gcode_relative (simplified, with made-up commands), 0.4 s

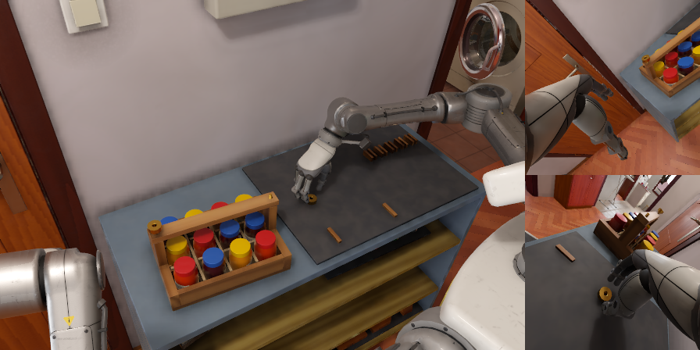R 609 -151 49, 0 0 -100, 1 100 0, 43, tips 14 21 134, 25 80 136, 7 80 135, -11 43 72. L 547 517 265, 0 0 -100, -94 34 0, 104, tips 9 10 133, 26 -112 135, 7 -113 135, -11 -43 71. Base. Camera 18 555 944, 55 -49 -68, -65 -76 2

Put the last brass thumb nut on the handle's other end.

T1 G91 G1 X0.1 Y0.2 Z-18.7 A0.0 B0.0 C0.0 S42.6
